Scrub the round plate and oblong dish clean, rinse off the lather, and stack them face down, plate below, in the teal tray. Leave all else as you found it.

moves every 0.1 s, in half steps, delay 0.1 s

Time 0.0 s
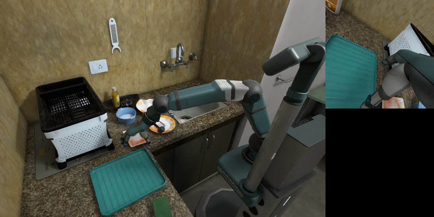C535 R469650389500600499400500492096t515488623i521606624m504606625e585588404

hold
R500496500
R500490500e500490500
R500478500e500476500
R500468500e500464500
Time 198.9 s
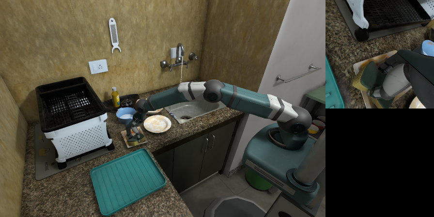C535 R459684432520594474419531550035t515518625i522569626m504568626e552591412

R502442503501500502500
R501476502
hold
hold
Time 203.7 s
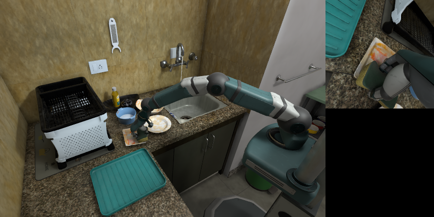C535 R468684438528595515404529497036t512517625i521567626m504568626e554583412

R489512524
hold
hold
hold
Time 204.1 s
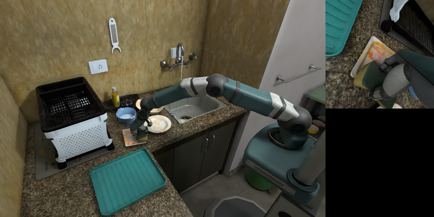C535 R466684441529594515405530498036t514516625i522566626m504568626e554586413

R490510523500504500500
R483510536500506500500
R494512515500502500500
R514510476500498500500
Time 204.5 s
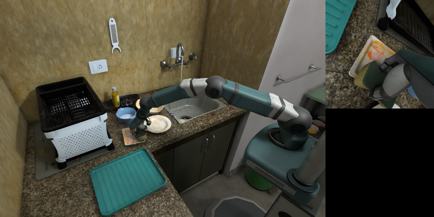C535 R464684444529594514405530500036t514516625i522566626m504568626e553590415

R527510453500496500500
R525512455499496498500
R509512488499500498500
R489512524499504498500
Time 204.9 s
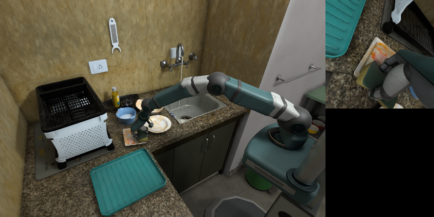C535 R468684438528595515404529497035t513517625i521567626m504568626e554583412

R479512545499506498500
R478510546499506498500
R496510514500502500500
R514510476500498500500
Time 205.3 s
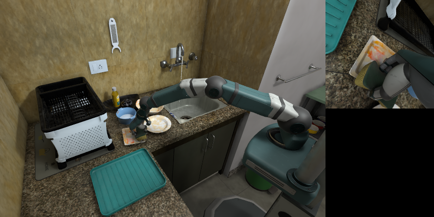C535 R464684444530594514405530500035t514516625i522566626m504568626e553590415

R527510453500496500500
R525512455499496498500
R509512488
R490512523499504498500
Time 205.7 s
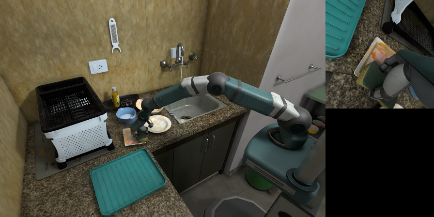C535 R468684438528595515404529497035t513517625i521567626m504568626e554583412

R479512545499508498500
R477510546
R496510514500502500500
R515510478500498500500
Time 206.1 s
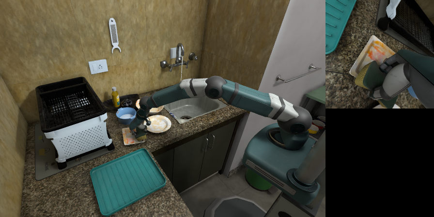C535 R464684444530594514405530500035t514516625i522566626m504568626e553590415

R527510453500496500500
R525512455499494498500
R509512488499500498500
R490512523499504498500
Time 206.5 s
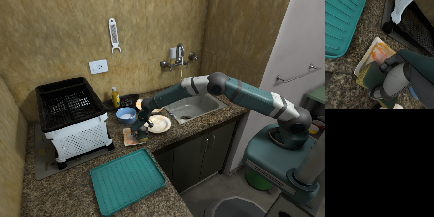C535 R468684438528595516404529497035t513517625i521567626m504568626e554583412

R479512545499506498500
R478510546499506498500
R496510514
R515510478500498500500
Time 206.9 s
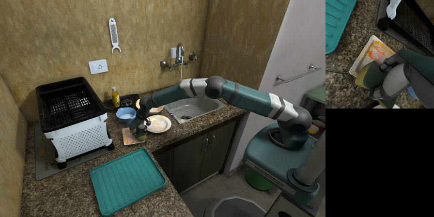C535 R464684444530594514405530500035t514516625i522566626m504568626e553590415

R528510455500494500500
R525512455500494500500
R509512488499500498500
R490512523499504498500
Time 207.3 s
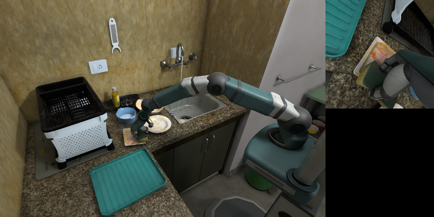C535 R468684438528595516404529497035t513517625i521566626m504568626e554583412

R479512545499508498500
R479510545
R496510514
R514510476500498500500
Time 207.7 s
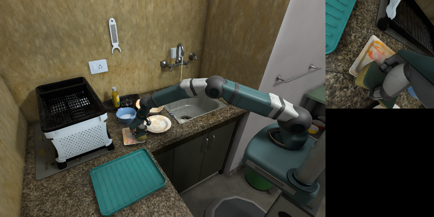C535 R464684444529595514404530500035t514517625i522566626m504568626e553590415

R525510455500494500500
R525512455
R509512488
R490512523499504498500
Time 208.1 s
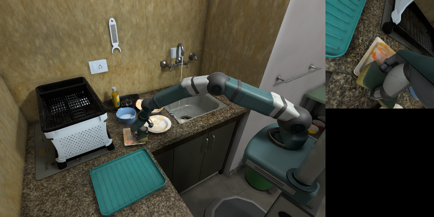C535 R468684438528595516404529497035t513517625i521566626m504568626e554583412

R479512545499506498500
R478510546499506498500
R496510514
R515510478500498500500
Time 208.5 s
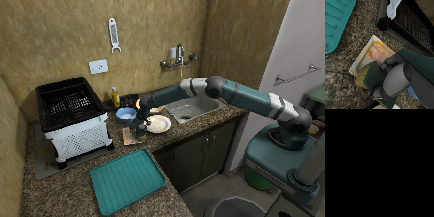C535 R464684444529595515404530500035t514517625i522566626m504568626e553590415

R527510453500494500500
R525512455
R509512488
R493504521499504498500
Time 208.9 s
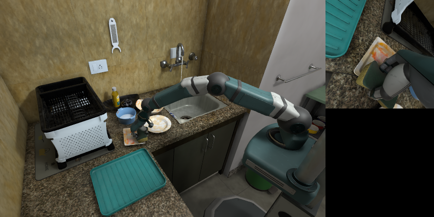C535 R467684438528595516404529497035t513517625i521566626m504568626e554583412

R489468524
R494434512
R500440503
hold
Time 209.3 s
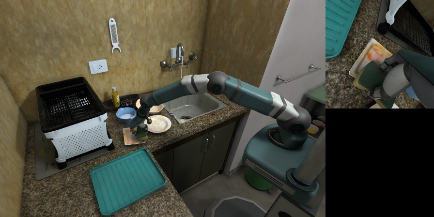C535 R466677441529595515404529498037t514517625i522569626m504569626e555582413

R500498503
hold
hold
hold
